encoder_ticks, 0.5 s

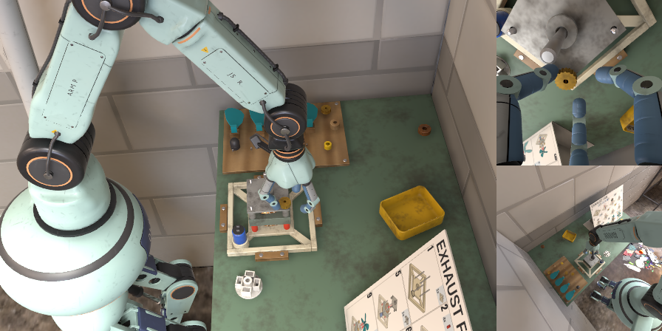R joints 16 18 120 3 34 -19, 383 -113 96, 0 0 -100, 100 2 0, 47, tips 0 -35 148, 26 15 146, -26 15 147. Torso joints 275. Base. Camera 216 -779 1035, 8 64 -77, 96 -25 -10
2226,2256,3413,2087,2434,1828,47,0,-35,148,26,15,146,-26,15,147,275,0,0,2048

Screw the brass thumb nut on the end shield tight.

2207,2279,3365,2082,2453,1853,42,0,-28,146,26,15,146,-26,15,147,275,0,0,2048
